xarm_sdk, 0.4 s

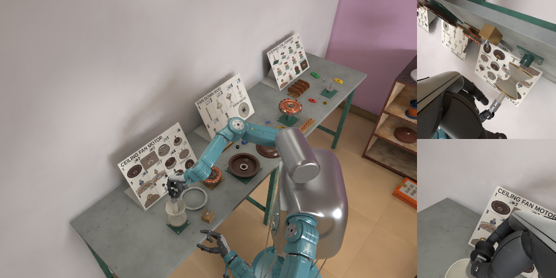R 616 38 260, 22 27 -94, 83 -56 3, 13, tips 15 27 124, 15 64 125, 7 45 63. L 466 192 158, 97 -7 21, 5 99 10, 36, tips 15 -11 124, 15 -82 125, 6 -44 74. Base. Camera 292 901 1488, 12 -70 -70, -99 -13 -4
right.set_servo_cartesian([615.8, 37.7, 259.6, 178.1, -20.6, 56.5])
right.set_gripper_position(113)
right.move_thumb(15.0, 26.5, 123.8)
right.move_index(15.1, 63.7, 125.0)
right.move_middle(6.7, 44.8, 62.9)
left.set_servo_cartesian([465.8, 191.8, 158.4, 25.3, 76.3, 21.9])
left.set_gripper_position(323)
left.move_thumb(15.3, -11.3, 124.1)
left.move_index(15.2, -81.8, 125.2)
left.move_middle(6.4, -43.7, 74.3)
base.move(0.0, 0.0, 0.0)

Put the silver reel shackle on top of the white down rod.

right.set_servo_cartesian([615.8, 37.7, 258.2, 178.1, -20.7, 56.4])
right.set_gripper_position(150)
right.move_thumb(14.8, 23.2, 123.9)
right.move_index(15.1, 66.9, 125.3)
right.move_middle(6.7, 44.8, 62.8)
left.set_servo_cartesian([465.8, 191.9, 158.7, 25.3, 76.3, 21.9])
left.move_thumb(15.4, -11.2, 124.1)
left.move_index(15.2, -82.0, 125.2)
left.move_middle(6.4, -43.1, 74.3)
base.move(0.1, 0.0, 0.0)
